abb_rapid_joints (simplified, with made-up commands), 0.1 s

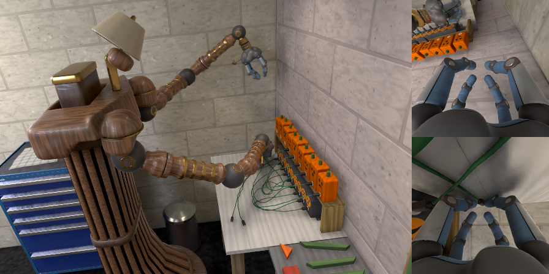R joints -6 62 -75 60 70 -43 -60, 744 394 28, 18 69 -70, -53 67 52, 31, tips 0 -24 178, 26 1 179, 0 26 179, -27 0 178. L joints 63 93 -54 80 85 -100 -42, 771 535 498, 42 -11 -90, -45 84 -31, 34, tips 0 27 179, 27 0 178, 0 -27 179, -27 0 179. Torso joints 311. Base. Camera 364 -1204 986, 2 90 -44, 99 -7 -10
T_ROB_R: MoveAbsJ [-6.4,61.5,-74.7,60.5,69.9,-43.4,-60.0], v10, fine, tool0;
T_ROB_R: g_MoveTo 30.7;
T_ROB_R: Set_thumb [0.0,-24.1,177.8];
T_ROB_R: Set_index [25.8,0.6,178.8];
T_ROB_R: Set_middle [0.0,26.2,178.6];
T_ROB_R: Set_ring [-26.5,-0.2,178.3];
T_ROB_L: MoveAbsJ [62.7,93.1,-53.9,80.1,85.2,-100.3,-42.5], v10, fine, tool0;
T_ROB_L: g_MoveTo 34.5;
T_ROB_L: Set_thumb [0.0,27.1,178.8];
T_ROB_L: Set_index [26.9,-0.2,178.5];
T_ROB_L: Set_middle [0.5,-27.0,179.1];
T_ROB_L: Set_ring [-27.3,0.3,178.5];
Set_torso [310.7];
Set_base [0.0,0.0,0.0];

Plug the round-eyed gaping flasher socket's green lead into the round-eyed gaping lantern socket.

T_ROB_R: MoveAbsJ [-6.7,61.2,-74.6,59.8,70.1,-43.0,-60.5], v50, fine, tool0;
T_ROB_R: g_MoveTo 14.1;
T_ROB_R: Set_thumb [0.0,-18.4,177.9];
T_ROB_R: Set_index [17.6,0.0,177.8];
T_ROB_R: Set_middle [0.0,17.4,178.5];
T_ROB_R: Set_ring [-17.8,-0.2,178.7];
T_ROB_L: MoveAbsJ [62.6,93.1,-54.0,79.9,85.1,-100.3,-42.6], v10, fine, tool0;
T_ROB_L: g_MoveTo 34.4;
T_ROB_L: Set_thumb [0.0,26.2,178.1];
T_ROB_L: Set_index [27.2,-0.1,178.6];
T_ROB_L: Set_middle [0.2,-26.7,178.8];
T_ROB_L: Set_ring [-27.0,0.2,178.5];
Set_base [-0.1,-0.1,0.0];
